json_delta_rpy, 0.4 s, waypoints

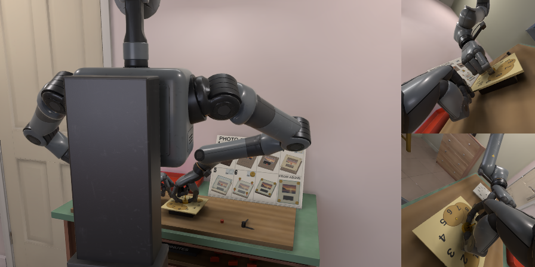R 400 -67 869, 1 -1 -100, 4 100 -1, 10, tips 17 28 108, 25 62 109, 6 45 64, -14 43 56. L 463 6 872, 16 -60 -78, -20 76 -62, 0, tips 23 -44 81, 24 -47 124, 6 -44 75, -13 -40 67. Base. Camera -789 -277 1406, 97 12 -21, 13 -99 1

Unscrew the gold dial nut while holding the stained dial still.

{"right": {"position": {"x": -1.9, "y": 4.3, "z": 0.2}, "rotation": {"roll": 0.2, "pitch": 0.5, "yaw": 47.4}, "grip": 0.00, "thumb": {"thumb_x": 1.2, "thumb_y": 8.0, "thumb_z": -3.1}, "index": {"index_x": -1.0, "index_y": -9.8, "index_z": -4.6}, "middle": {"middle_x": 0.0, "middle_y": 0.1, "middle_z": 0.0}, "ring": {"ring_x": 0.1, "ring_y": -0.3, "ring_z": 0.2}}, "left": {"position": {"x": 0.0, "y": 0.0, "z": 0.1}, "thumb": {"thumb_x": 0.1, "thumb_y": -0.2, "thumb_z": 0.1}, "index": {"index_x": -0.2, "index_y": 0.5, "index_z": 0.1}, "middle": {"middle_x": 0.0, "middle_y": 0.0, "middle_z": -0.1}, "ring": {"ring_x": 0.1, "ring_y": 0.0, "ring_z": -0.1}}}
